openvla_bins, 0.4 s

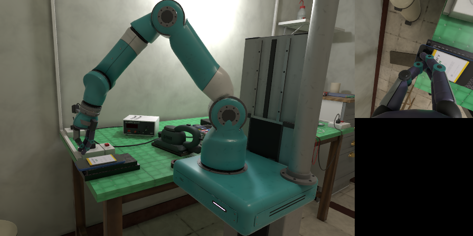R -314 95 741, -39 89 23, 57 4 82, 0, tips 0 22 115, 10 19 129, -10 19 129. Camera 360, 4 -98 -21

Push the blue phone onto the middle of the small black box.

105 151 114 141 89 120 0 128 128 128 128 128 128 128 128 128
